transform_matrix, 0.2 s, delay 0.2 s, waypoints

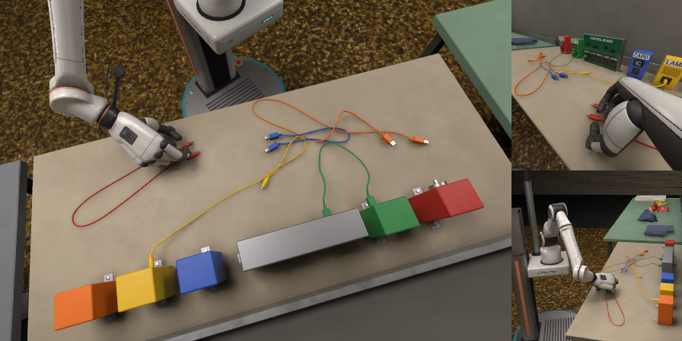R 410 -385 829, 11 51 -85, 99 -2 11, 15, tips 24 41 155, 24 93 156, 9 62 105, -14 57 94, -31 56 85. Base. Camera 815 -380 1510, -29 16 -94, 60 80 -4
matrix: -0.043 0.994 0.105 0.410 0.860 -0.016 0.511 -0.385 0.509 0.113 -0.853 0.829; gripper: 0.015; thumb: 0.024 0.041 0.155; index: 0.024 0.093 0.156; middle: 0.009 0.062 0.105; ring: -0.014 0.057 0.094; little: -0.031 0.056 0.085
base: 0.000 0.000 0.000

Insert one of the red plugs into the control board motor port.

matrix: -0.041 0.994 0.098 0.404 0.861 -0.015 0.509 -0.383 0.508 0.105 -0.855 0.823; thumb: 0.024 0.041 0.154; middle: 0.009 0.062 0.106; little: -0.030 0.056 0.084
base: 0.000 -0.001 0.000
